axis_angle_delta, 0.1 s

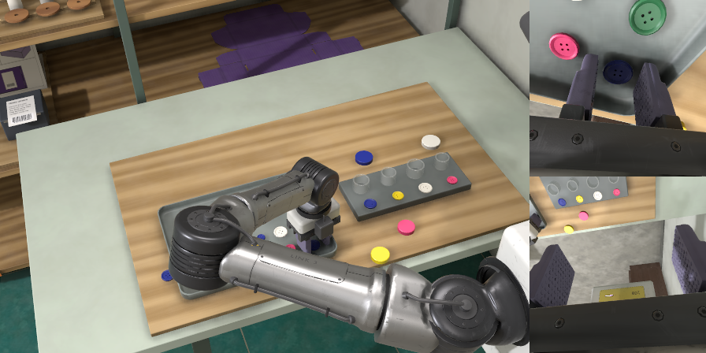R 581 -75 1285, 0 0 -100, 0 -100 0, 94. L 432 292 855, 0 0 -100, 21 -98 0, 36. Base. Camera -402 622 1949, 68 -19 -71, -32 -95 -5

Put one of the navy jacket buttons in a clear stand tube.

right position: 0.0 0.0 0.0
left position: 0.0 0.0 -0.4
base: 0.0 0.0 0.0
